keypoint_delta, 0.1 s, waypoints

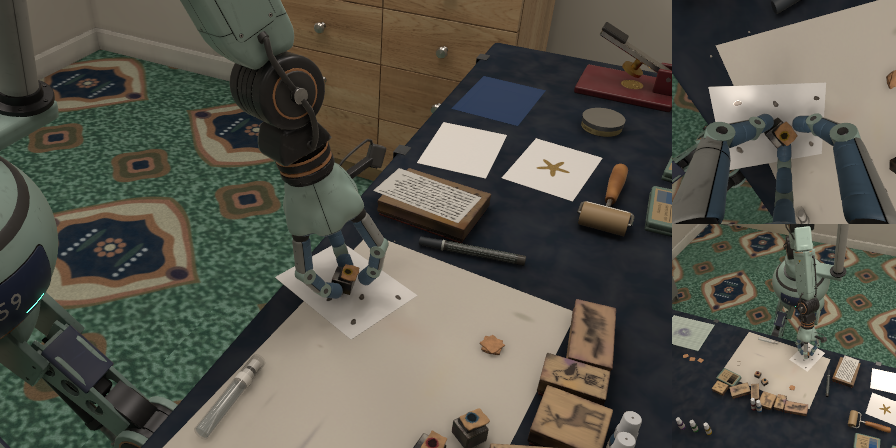R 14 548 619, 29 96 -3, 17 -9 -98, 28, tips 0 -23 147, 17 10 145, -21 12 147. Camera 571, 0 61 80, 100 0 0

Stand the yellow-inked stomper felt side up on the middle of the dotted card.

R496479501493504537506498463t500479500i519511501m484510500
